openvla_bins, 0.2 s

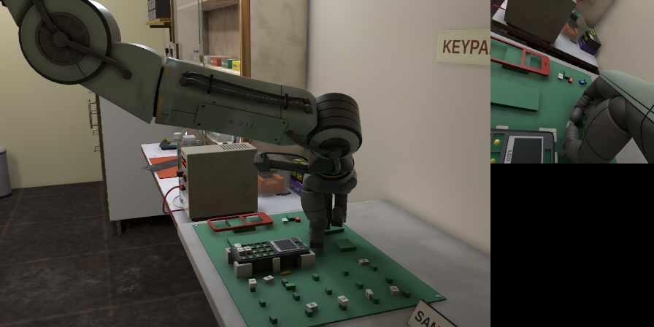R 122 136 809, 1 96 28, 18 -28 94, 0, tips 22 42 129, 24 69 131, 8 52 89, -13 49 79. Base. Camera 342, -1 -97 -26

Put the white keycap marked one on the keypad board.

128 128 128 128 128 128 1 128 129 127 128 127 127 129 128 125 128 128 126 128 128 128
